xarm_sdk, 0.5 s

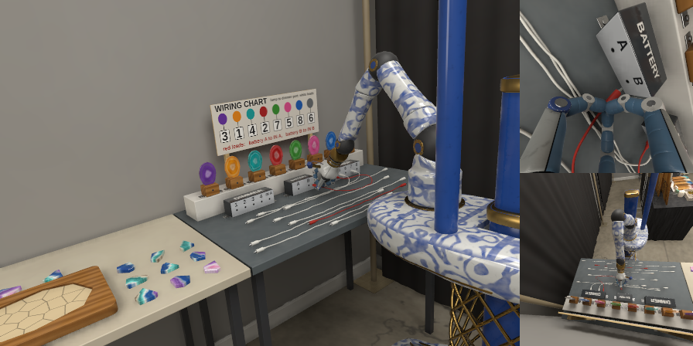R 619 -56 854, 62 5 -78, 44 -85 30, 0, tips 0 -8 133, 5 4 130, -7 6 134. Base. Camera -491 943 1347, 81 -52 -26, -56 -82 -11
arm.set_servo_cartesian([618.7, -55.8, 854.2, 159.3, -33.0, 39.0])
arm.set_gripper_position(0)
arm.move_thumb(0.0, -7.7, 133.1)
arm.move_index(5.2, 3.8, 130.0)
arm.move_middle(-7.4, 6.5, 134.0)
base.move(0.0, 0.0, 0.0)

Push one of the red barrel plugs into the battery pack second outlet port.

arm.set_servo_cartesian([625.5, -57.3, 846.7, 158.5, -32.8, 34.2])
arm.set_gripper_position(30)
arm.move_thumb(0.0, 7.3, 122.1)
arm.move_index(-8.8, -5.2, 118.0)
arm.move_middle(11.7, -6.5, 116.0)
